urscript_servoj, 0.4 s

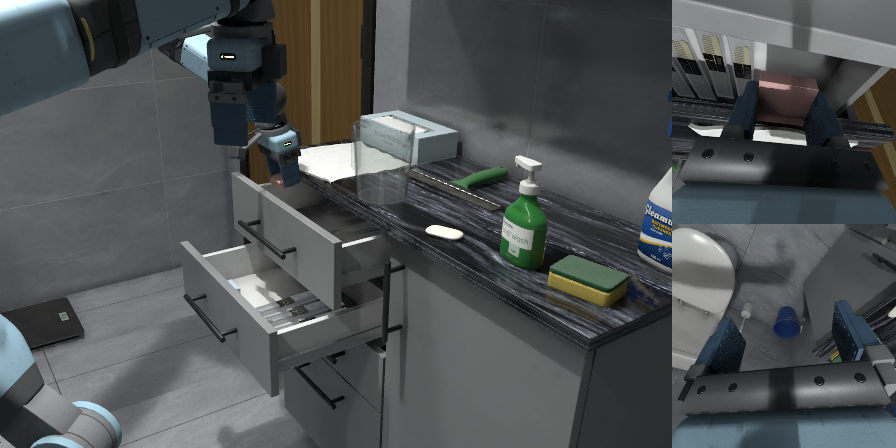R joints 95 5 -83 80 -87 99 -104, 584 80 1116, 0 0 -100, 0 100 0, 94. L joints 51 89 -76 104 72 -61 66, 453 651 844, 14 14 -98, -71 71 0, 49. Torso joints 274. Camera 866 -672 1331, -20 89 -40, 97 22 1
servoj([1.6563, 0.0791, -1.4411, 1.3928, -1.5104, 1.7199, -1.8164]) # right
rq_move(0) # right
servoj([0.8890, 1.5599, -1.3231, 1.8075, 1.2519, -1.0593, 1.1478]) # left
rq_move(122) # left
set_torso([0.274])

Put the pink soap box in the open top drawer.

servoj([1.6565, 0.0798, -1.4408, 1.3944, -1.5102, 1.7199, -1.8156]) # right
servoj([0.8155, 1.4893, -1.3636, 1.7316, 1.1911, -0.9555, 1.1830]) # left
rq_move(128) # left
